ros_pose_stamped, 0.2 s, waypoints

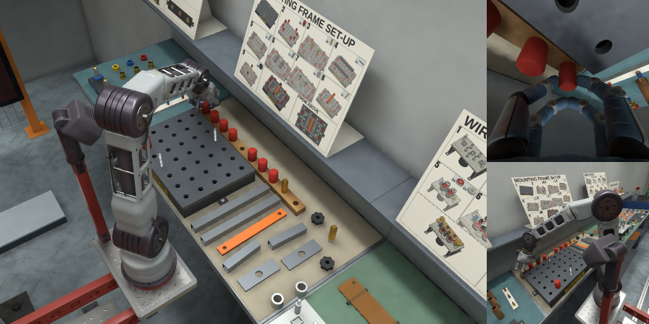R 754 316 68, 38 38 -84, -71 71 0, 23, tips 19 -19 146, 18 20 146, -18 5 142, -18 -5 142. Base. Camera 86 -825 1161, 40 55 -73, 81 -59 0
pose: {position: {x: 0.7535, y: 0.3159, z: 0.0681}, orientation: {x: -0.368, y: 0.887, z: 0.106, w: 0.260}}
gripper: {position: 0.0227}
thumb: {thumb_x: 0.0189, thumb_y: -0.0191, thumb_z: 0.1463}
index: {index_x: 0.0184, index_y: 0.0196, index_z: 0.1464}
middle: {middle_x: -0.0184, middle_y: 0.0046, middle_z: 0.1415}
ring: {ring_x: -0.0184, ring_y: -0.0054, ring_z: 0.1416}
base: {forward: 0.0000, left: 0.0000, turn_left: 0.000}

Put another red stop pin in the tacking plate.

pose: {position: {x: 0.7521, y: 0.3157, z: 0.0931}, orientation: {x: -0.368, y: 0.887, z: 0.103, w: 0.257}}
gripper: {position: 0.0087}
thumb: {thumb_x: 0.0179, thumb_y: 0.0079, thumb_z: 0.1333}
index: {index_x: 0.0184, index_y: -0.0184, index_z: 0.1264}
middle: {middle_x: -0.0184, middle_y: -0.0175, middle_z: 0.1285}
ring: {ring_x: -0.0184, ring_y: 0.0156, ring_z: 0.1285}
base: {forward: 0.0000, left: -0.0004, turn_left: 0.000}
